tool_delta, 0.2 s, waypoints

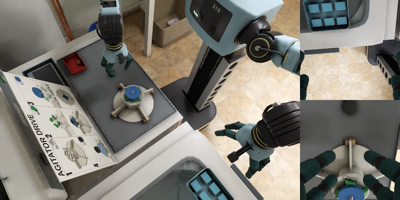R -96 716 479, 0 100 -1, 82 1 58, 35, tips 19 -26 131, 19 25 131, -19 26 131, -19 -26 131. L 271 582 128, 0 100 0, -51 0 86, 112, tips 19 66 131, 19 -66 131, -19 -66 131, -19 66 131. Base. Camera 882, 4 90 43, 100 -4 0

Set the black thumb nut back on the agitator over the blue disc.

R556500535499501500493t500502500i500499500m500498500r500503500 L500499500500500500500 B500500500
